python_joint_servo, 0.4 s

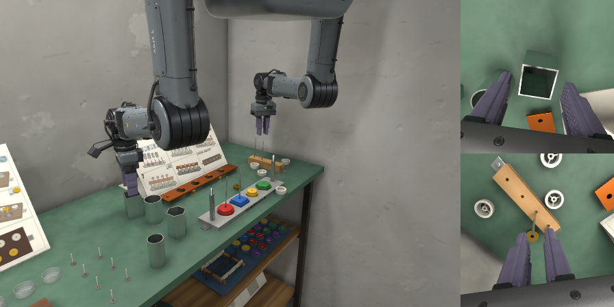R joints -4 -3 25 97 -16 -93 10, 379 -377 156, 0 0 -100, 35 94 0, 20. L joints -10 1 -5 94 2 -84 -99, 367 220 102, 0 0 -100, 98 -21 0, 62. Torso joints 727. Base. Camera -459 534 521, 71 -61 -35, -66 -75 0
right.servo_j([-0.068, -0.049, 0.441, 1.698, -0.274, -1.618, 0.183])
right.gripper.move(0.020)
left.servo_j([-0.173, 0.015, -0.091, 1.635, 0.042, -1.462, -1.731])
left.gripper.move(0.062)
torso.move(0.727)
base.move(0.000, 0.000, 0.000)

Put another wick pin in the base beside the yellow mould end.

right.servo_j([-0.073, -0.025, 0.421, 1.615, -0.263, -1.537, 0.195])
